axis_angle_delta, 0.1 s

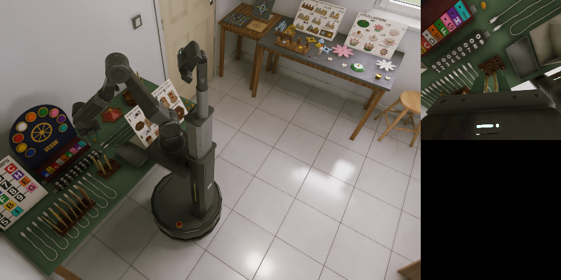R 397 266 230, 0 -1 -100, -44 -90 0, 27. Base. Camera -686 750 1469, 33 -53 -78, -84 -54 1

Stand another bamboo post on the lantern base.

position: -2.7 5.4 -0.7; rotation: 0.87 0.49 0.10 0.5
base: 0.0 0.0 0.0
